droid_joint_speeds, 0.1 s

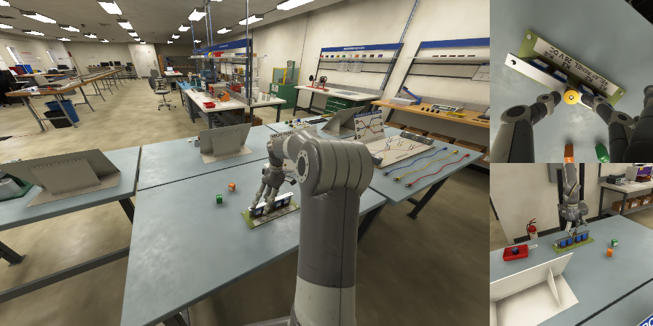R joints 15 24 8 95 -24 72 -161, 609 -86 100, 0 0 -100, -70 71 0, 36, tips 0 -31 175, 30 124 157, 0 28 178, -30 125 157. Torso joints 675. Base. Camera 28 143 695, 83 -13 -54, -15 -99 0

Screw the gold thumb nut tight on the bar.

[0.07, 0.00, 0.10, 0.01, -0.06, -0.02, -0.44, 0.76, 0.000, 0.000, 0.000, 0.000, 0.000, 0.000, 0.000, 0.000, 0.000, 0.000, 0.000, 0.000, 0.000, 0.000, 0.000, 0.00]
